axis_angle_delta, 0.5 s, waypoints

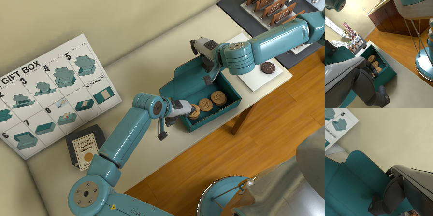R 550 -36 185, 20 0 -98, 98 -2 20, 22, tips 16 21 106, 17 72 107, 6 44 74. L 443 110 62, 1 5 -100, 2 100 5, 21, tips 17 -21 107, 17 -72 107, 7 -44 74. Base. Camera 162 283 900, 38 -16 -91, -50 -86 -6

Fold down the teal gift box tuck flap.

right position: 0.3 0.0 0.4; rotation: -0.02 -1.00 -0.02 21.5; gripper: 2.1; thumb: 0.1 0.1 0.0; middle: 0.1 0.0 -0.1
left position: 0.0 0.2 -1.0; rotation: 0.98 0.19 0.03 1.2; gripper: 2.8; thumb: 0.0 0.0 0.0; index: -0.3 -1.1 0.6; middle: 0.0 0.0 0.0
base: 0.0 0.0 0.0
